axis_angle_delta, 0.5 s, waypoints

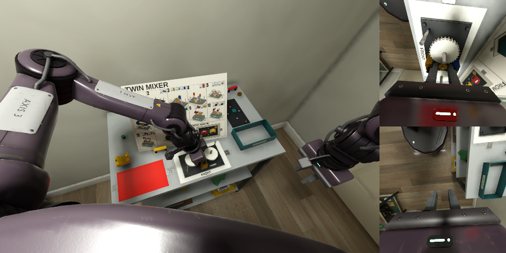R 339 -305 191, 0 0 -100, 89 46 0, 26. L 414 8 56, 16 -30 -94, 89 46 0, 24. Base. Head 9 56. Camera 126 10 689, 56 9 -83, 16 -99 0

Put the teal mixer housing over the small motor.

right position: 0.0 0.0 0.0
left position: -0.2 0.8 3.2; rotation: 0.96 0.26 -0.03 0.3; gripper: 2.4
base: 0.0 0.0 0.0
head: -0.1 0.0
